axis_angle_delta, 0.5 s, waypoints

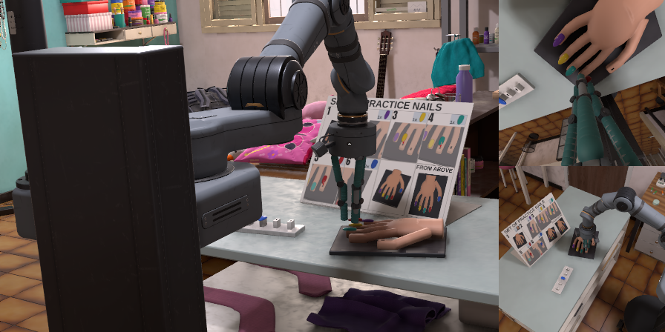R 625 18 74, -1 4 -100, 34 -94 -5, 17. Base. Camera -831 -757 577, 79 56 -23, 57 -82 -7

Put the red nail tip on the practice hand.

position: -0.2 0.6 -1.3; rotation: 0.19 0.79 0.58 0.9; gripper: 1.3
base: 0.0 0.0 0.0
